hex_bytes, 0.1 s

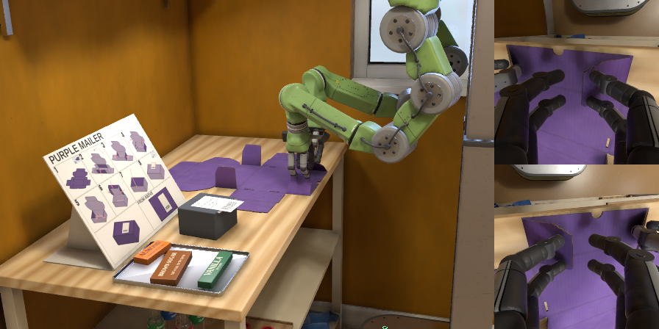R 182 597 1884, -11 95 -31, -32 -32 -89, 28, tips 19 -22 147, 18 22 146, -18 22 147, -18 -22 147. L 147 596 1778, 11 95 31, -32 33 -89, 28, tips 18 22 146, 18 -22 147, -18 -22 147, -18 21 146. Base. Camera 656, -1 31 95, 100 4 0

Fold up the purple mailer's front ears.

7E578F719838804803C608008008008008008008008008008008008007DE86C71B7C98007FDC7880080080080080080080080080080080D804800800800
